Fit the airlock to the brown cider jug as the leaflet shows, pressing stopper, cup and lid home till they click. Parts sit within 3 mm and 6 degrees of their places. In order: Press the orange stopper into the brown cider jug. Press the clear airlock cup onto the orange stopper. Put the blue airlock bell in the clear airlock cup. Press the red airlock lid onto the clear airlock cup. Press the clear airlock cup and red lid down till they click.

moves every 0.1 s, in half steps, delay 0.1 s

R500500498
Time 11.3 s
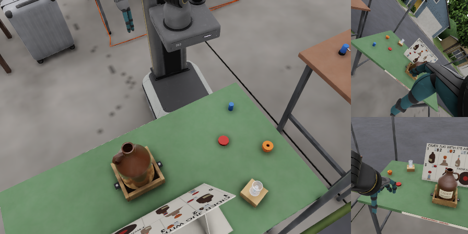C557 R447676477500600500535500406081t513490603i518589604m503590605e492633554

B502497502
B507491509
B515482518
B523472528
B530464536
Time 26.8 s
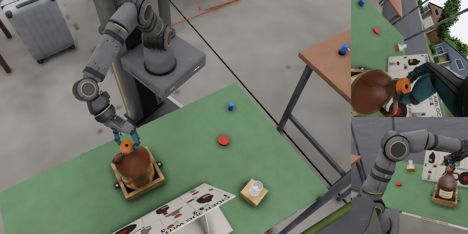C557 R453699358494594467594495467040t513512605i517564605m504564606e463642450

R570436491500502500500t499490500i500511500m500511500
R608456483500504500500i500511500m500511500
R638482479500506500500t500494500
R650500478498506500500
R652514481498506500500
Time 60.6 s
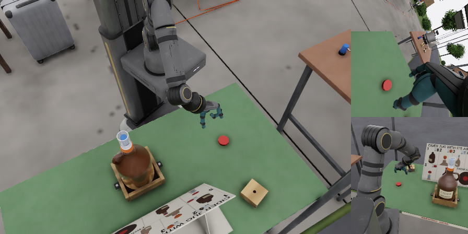C557 R526729396517595473585499552046t513500605i513578606m505537562e480639454

R538582502
R523560497
R511536496
hold
R500506498
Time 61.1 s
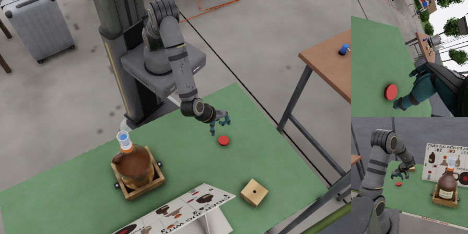C557 R534744397519595475581499558046t513500605i513578606m505537562e485646445

R500500498
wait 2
R503518495t500504500i500496500
R509540488
R512562482
R515574479t500503500i500497500
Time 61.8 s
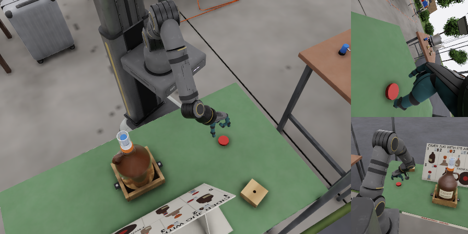C557 R534747396519595474582499558042t513502605i513576606m505537562e485647443

R513570480t500501500i500499500
R512558484t500504500i500495500m500500498
R507538489t500501500i500499500m500500501
Rt500502500i500497500m500500499
Rt500500499i500502500m500500501
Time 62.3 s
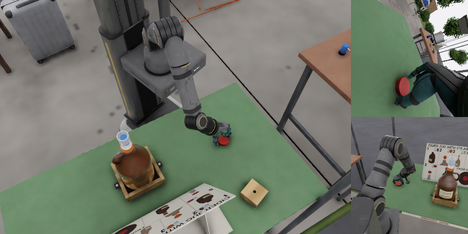C557 R537759393519595475582499558036t513506605i513571606m505537561e488655434

hold
Rt500499500
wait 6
Rt500504500i500496500
hold
Rt500504500
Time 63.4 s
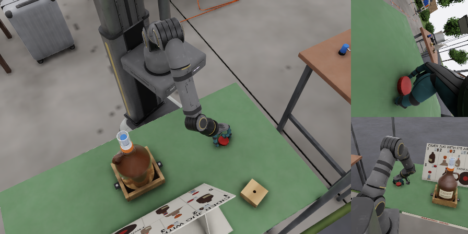C557 R537760393519595475582499558035t513506605i513572606m505537562e488656434

Rt500504500i500496500
Ri500496500
Rt500504500i500496500
Rt500504500i500495500
Rt500504500i500495500
Rt500504500i500494500
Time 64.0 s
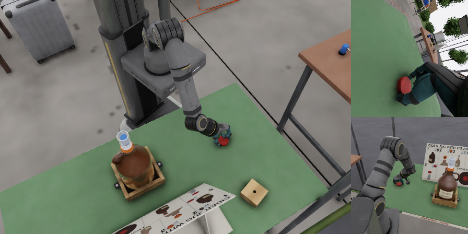C557 R537760393519595474582500558026t513512605i513565606m505537562e488656434

Rt500506499i500494499
Rt501514498i501487497m500500497
R500500500t501520496i502482495
R500492500
R500478500t501521495i502481495m500500497
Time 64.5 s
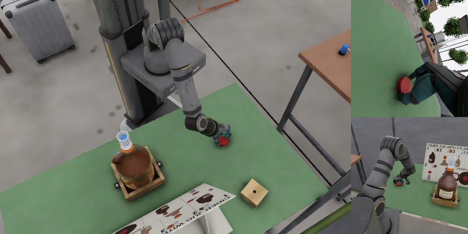C557 R537760393519595475582500558024t513513605i513562605m505537560e488656434

R494454499e501474525
R488426497m500500497
R474402490500506500500
R457384482500514500500t502520496m500500497
R438378474500520500500
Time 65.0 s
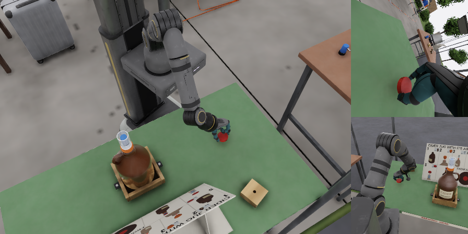C557 R534746392518595474583500556023t513513604i512562605m505537556e486648441

R425378469502524500500
R419380468502526500500m500501498
R416382465502526500500
R414384464500526500500
R412384464500526500500
